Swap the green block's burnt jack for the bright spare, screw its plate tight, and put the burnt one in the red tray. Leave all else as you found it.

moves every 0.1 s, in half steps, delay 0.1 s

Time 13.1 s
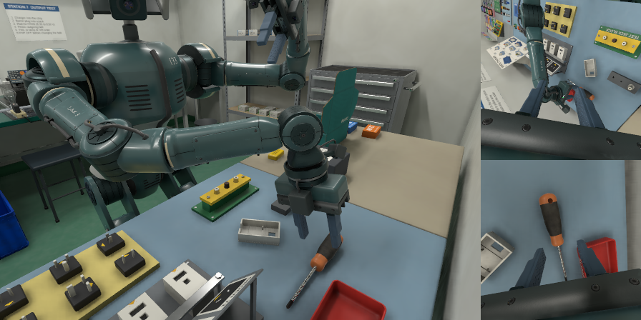C525 R537579341526596494574476437052e448538349 L514505398467572439547569556046e543526475

R502516501510500498500
R503530503516498496500
R503540503519498493500
R505542503517498494500
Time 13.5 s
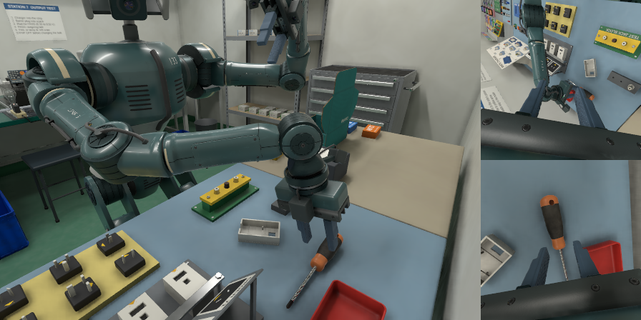C525 R537582342528596501574479436040e448540349 L514505398467572439547569556046e543526475

R507540502512498497500
R510536506
R509532504
R506522501
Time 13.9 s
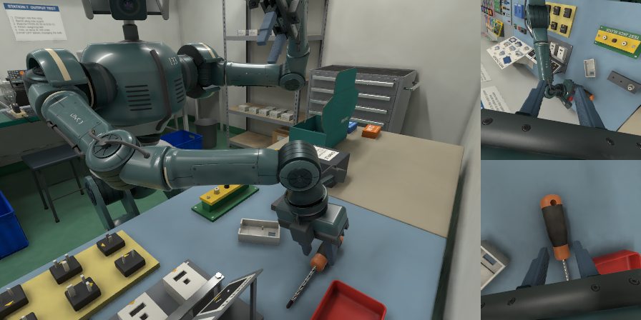C525 R539591343530595510575483436040e448544351 L514505398467572439547569556046e543526475

R504514501
hold
hold
R500502500500500500460
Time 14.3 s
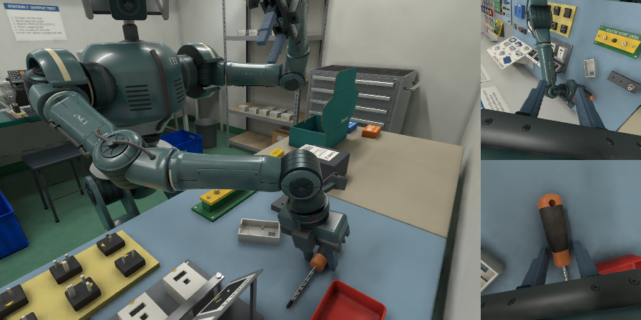C525 R540594343530595510575483436040e449544353 L514505398467572439547569556046e543526475

hold
hold
R500502500
hold
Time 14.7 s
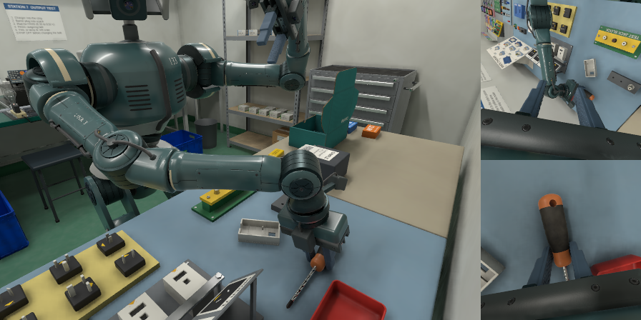C525 R540595343530595510575483436028e449545353 L514505398467572439547569556046e543526475

hold
R496492501 L500506500
R491478504 L500510500
R482456509 L502512500
R472438513502500500500e470500468 L502512500
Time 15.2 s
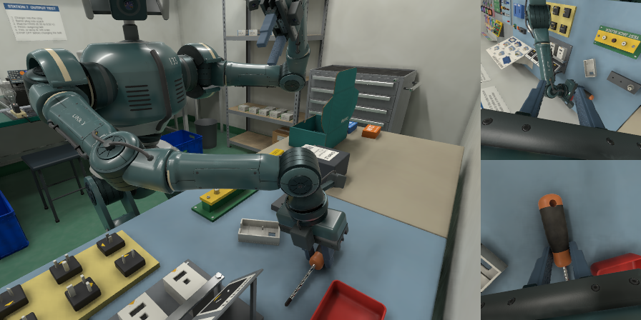C525 R539593343530595510574483436028e448545351 L514506398467572439547569556046e543527475

R468428520505498497500 L500508500
R466426529508498492500
R463422544515496486500
R459418558522494480500
